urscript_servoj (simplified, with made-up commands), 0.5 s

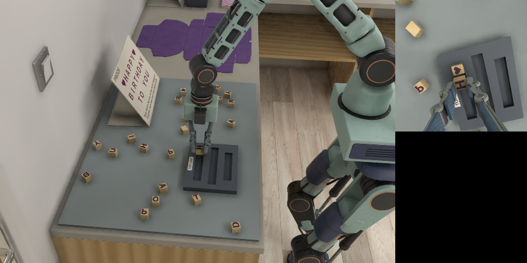R joints 4 41 14 107 -16 33 110, 506 57 874, 2 1 -100, -100 1 -2, 23. Torso joints 401. Base. Camera 437 1048 1793, 6 -75 -65, -100 -8 1
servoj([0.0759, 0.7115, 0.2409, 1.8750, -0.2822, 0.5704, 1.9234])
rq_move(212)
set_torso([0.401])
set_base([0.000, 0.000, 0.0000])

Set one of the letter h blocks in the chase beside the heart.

servoj([0.0686, 0.7562, 0.2209, 1.8719, -0.2914, 0.5279, 1.9217])
rq_move(229)
